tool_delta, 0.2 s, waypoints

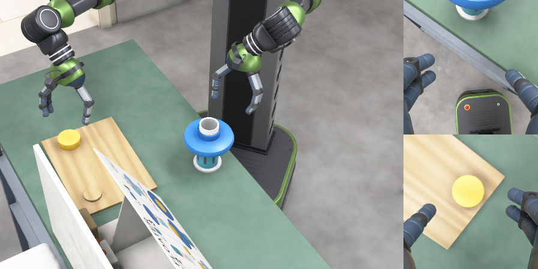R -312 1149 1183, -9 96 -28, -94 1 33, 87, tips 0 -52 146, 12 52 147, -12 51 147. L 111 1149 1245, -22 88 -42, -88 1 47, 86, tips 0 52 145, 12 -51 147, -12 -51 147. Base. Camera 2145, 2 72 70, 100 -3 0

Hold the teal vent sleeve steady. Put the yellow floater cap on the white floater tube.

R504496504499499500501t500500500i500500500m500500500 L502495505499499500499t500500500i500500500m500500500 B502502500
